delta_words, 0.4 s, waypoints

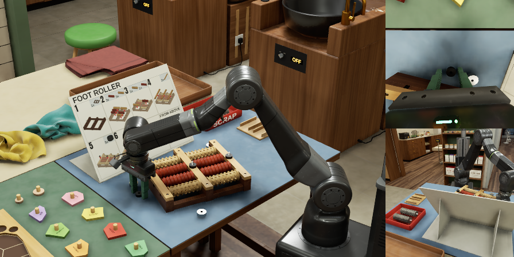R -177 1153 1666, 0 100 0, -73 0 68, 39. Base. Camera 1168, 0 48 88, 100 1 0

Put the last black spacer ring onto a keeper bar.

R up 6 away 1 tipaway 0 close 28 B500500500
